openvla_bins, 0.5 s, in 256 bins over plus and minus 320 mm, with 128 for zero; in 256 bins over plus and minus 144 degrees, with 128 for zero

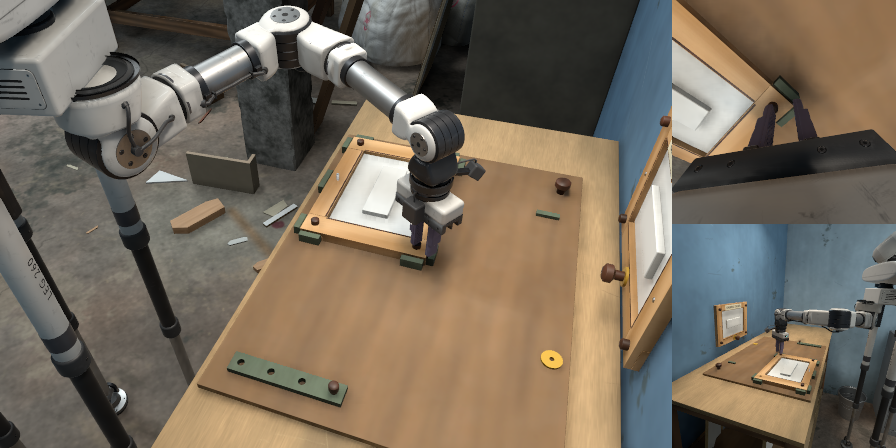R 154 33 992, 2 73 68, 60 53 -59, 26. Base. Camera 1594, -2 -74 -68

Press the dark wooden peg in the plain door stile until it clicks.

121 123 108 128 127 127 68 128 128 128
